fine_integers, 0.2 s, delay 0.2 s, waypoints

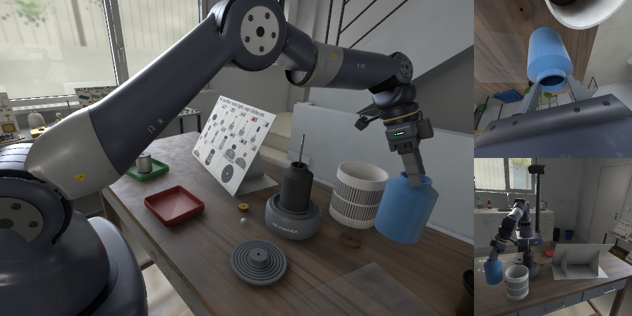R 694 -275 212, 8 -46 -88, 98 19 -1, 57. Base. Camera 104 -372 438, 59 70 -40, 77 -64 3
69350,-27479,21153,17442,21082,-4421,5688,0,0,0

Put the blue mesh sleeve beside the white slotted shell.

71174,-28726,15153,17092,21319,-4315,5051,54,-4,-1
